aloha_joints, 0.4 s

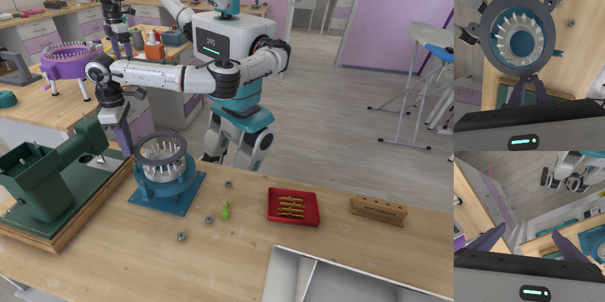R joints -16 126 26 113 -55 82 -146, 375 -332 303, 0 0 -100, 0 100 0, 128. L joints 93 16 -85 57 90 -97 6, 588 123 204, 0 0 -100, 58 82 0, 24. Torso joints 368. Base. Camera 744 759 685, -52 -57 -64, -75 66 2
[1.625, 0.273, -1.490, 0.999, 1.565, -1.685, 0.111, 0.18, -0.272, 2.203, 0.453, 1.975, -0.968, 1.437, -2.548, 1.00, 0.368, 0.000, 0.000, 0.000]

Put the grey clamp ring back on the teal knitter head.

[1.611, 0.283, -1.490, 1.016, 1.556, -1.667, 0.121, 0.00, -0.272, 2.202, 0.452, 1.976, -0.969, 1.436, -2.548, 1.00, 0.368, 0.000, 0.000, 0.000]
